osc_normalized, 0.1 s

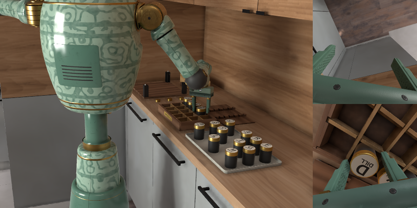R 357 -421 64, -1 -1 -100, 26 97 -1, 62. L 425 369 364, 0 0 -100, 0 100 0, 110. Base. Camera -1504 -577 674, 93 19 -30, 21 -98 1

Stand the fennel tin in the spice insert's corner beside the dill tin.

[0.000, 0.000, 0.057, 0.000, 0.000, 0.000, -0.12, 0.000, 0.000, 0.000, 0.000, 0.000, 0.000, -1.00, 0.000, 0.000, 0.000]
